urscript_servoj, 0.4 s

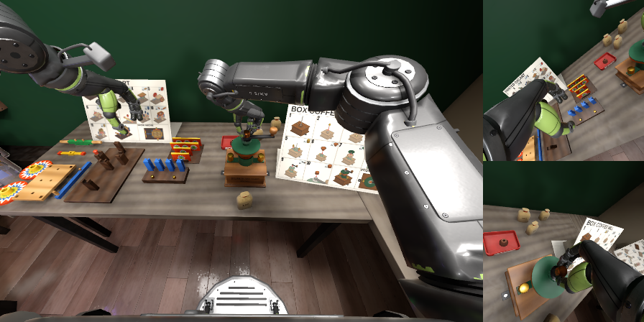R joints 109 0 -105 70 -99 101 -63, 554 -11 223, -1 0 -100, 61 -79 -1, 17, tips 13 30 124, 24 60 125, 7 63 125, -10 40 58, -21 40 52. L joints 120 67 -91 114 84 -84 46, 459 294 321, 0 0 -100, -100 2 0, 48, tips 15 -15 124, 24 -78 125, 7 -78 125, -10 -40 66, -21 -39 60. Torso joints 368. Base. Head 0 47. Camera 103 4 557, 69 0 -73, 0 -100 0
servoj([1.9040, 0.0026, -1.8262, 1.2205, -1.7329, 1.7626, -1.1034]) # right
rq_move(211) # right
set_thumb([0.013, 0.030, 0.124]) # right
set_index([0.024, 0.060, 0.125]) # right
set_middle([0.007, 0.063, 0.125]) # right
set_ring([-0.010, 0.040, 0.058]) # right
set_little([-0.021, 0.040, 0.052]) # right
servoj([2.0877, 1.1781, -1.5864, 1.9872, 1.4713, -1.4598, 0.7970]) # left
rq_move(127) # left
set_thumb([0.015, -0.015, 0.124]) # left
set_index([0.024, -0.078, 0.125]) # left
set_middle([0.007, -0.078, 0.125]) # left
set_ring([-0.010, -0.040, 0.066]) # left
set_little([-0.021, -0.039, 0.060]) # left
set_torso([0.368])
set_base([0.000, 0.000, 0.0000])
set_head([0.0044, 0.8127])

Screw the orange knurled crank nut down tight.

servoj([1.8523, -0.1660, -1.8425, 0.8571, -1.6204, 1.9734, -0.8628]) # right
rq_move(250) # right
set_thumb([0.014, 0.036, 0.123]) # right
set_index([0.023, 0.058, 0.124]) # right
set_middle([0.007, 0.060, 0.124]) # right
set_ring([-0.010, 0.041, 0.057]) # right
servoj([2.0901, 1.1772, -1.5850, 1.9913, 1.4720, -1.4625, 0.8012]) # left
set_middle([0.007, -0.078, 0.126]) # left
set_ring([-0.010, -0.040, 0.065]) # left
set_base([0.000, 0.000, 0.0001])
